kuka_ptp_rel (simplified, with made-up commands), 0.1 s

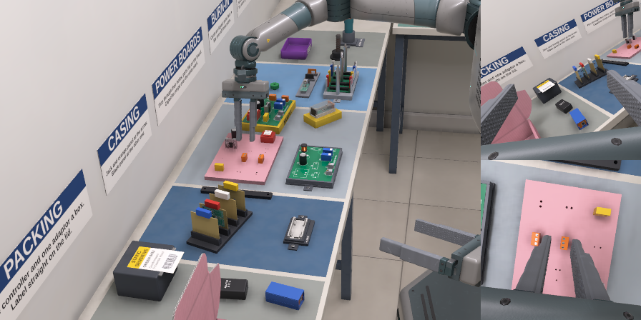R joints 92 25 -102 69 -73 67 -39, 748 -113 852, 4 29 -96, 98 -18 -1, 28. L joints -10 39 72 106 116 -90 120, 381 593 1037, 82 -57 -7, -57 -77 -28, 128. Torso joints 631. Base. Camera 549 1652 1871, 11 -84 -53, -99 -8 -7

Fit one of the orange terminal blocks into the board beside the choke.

R: PTP_REL {A1 -0.52, A2 -0.12, A3 -0.01, A4 -0.38, A5 -0.21, A6 -0.32, A7 -0.26}
